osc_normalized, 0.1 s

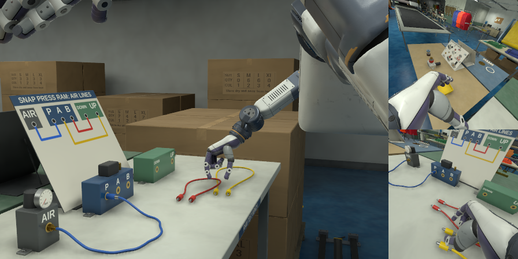R 419 -373 63, -9 39 -92, 98 20 -1, 24, tips 15 20 124, 15 74 126, 6 44 74, -10 41 66, -22 39 60. L 321 491 445, 69 -26 -68, -27 -96 9, 96, tips 15 12 123, 21 -106 124, 4 -106 125, -13 -107 122, -28 -104 102. Base. Camera 59 804 387, 35 -93 -14, -94 -35 0

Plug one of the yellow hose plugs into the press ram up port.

[0.002, -0.001, -0.007, -0.006, -0.002, 0.002, 0.48, 0.000, 0.000, 0.000, 0.000, 0.000, 0.000, 0.000, 0.000, 0.000, 0.000, 0.000, 0.000, 0.000, 0.000, 0.000, 0.000, 0.000, 0.000, 0.000, 0.000, 0.000, -1.00, 0.000, 0.000, 0.000, 0.000, 0.000, 0.000, 0.000, 0.000, 0.000, 0.000, 0.000, 0.000, 0.000, 0.000, 0.000, 0.000, 0.000, 0.000]
